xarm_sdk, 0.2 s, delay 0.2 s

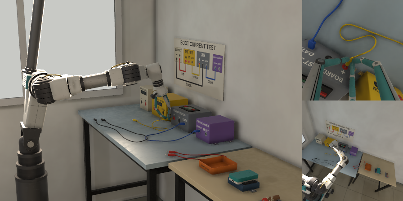R 773 -4 51, 28 3 -96, -9 100 0, 4, tips 0 -17 198, 3 2 199, -4 1 200. Base. Camera -212 -2165 695, 37 90 -22, 93 -38 0
arm.set_servo_cartesian([773.2, -4.2, 51.2, 180.0, 16.5, -174.6])
arm.set_gripper_position(19)
arm.move_thumb(0.0, -16.9, 198.0)
arm.move_index(3.1, 2.0, 199.4)
arm.move_middle(-4.3, 1.2, 199.6)
base.move(0.0, 0.0, 0.0)

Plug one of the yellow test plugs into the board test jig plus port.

arm.set_servo_cartesian([782.4, -3.7, 51.1, 180.0, 16.6, -174.6])
arm.set_gripper_position(91)
arm.move_thumb(0.0, -1.3, 192.5)
arm.move_index(-21.0, -11.9, 186.4)
arm.move_middle(20.0, -11.8, 186.5)
base.move(0.0, 0.1, 0.0)
